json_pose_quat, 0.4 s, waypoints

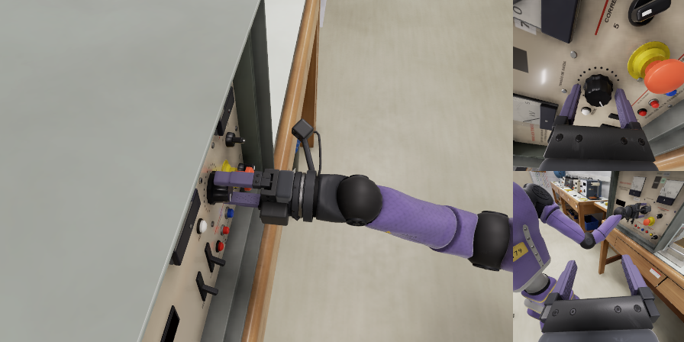R 359 -66 1134, -27 95 -12, 94 29 19, 68. L 482 475 1086, 71 71 0, 19 -19 -96, 52. Camera 101 650 1563, 59 -35 -73, -57 -82 -7
{"right": {"position": [0.359, -0.066, 1.134], "rotation": [0.490, -0.393, -0.638, -0.447], "gripper": 0.068}, "left": {"position": [0.482, 0.475, 1.086], "rotation": [0.612, -0.684, 0.181, -0.354], "gripper": 0.052}}

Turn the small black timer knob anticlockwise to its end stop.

{"right": {"position": [0.360, -0.066, 1.134], "rotation": [0.489, -0.392, -0.638, -0.447]}, "left": {"position": [0.459, 0.454, 1.086], "rotation": [0.670, -0.635, 0.311, -0.227]}}
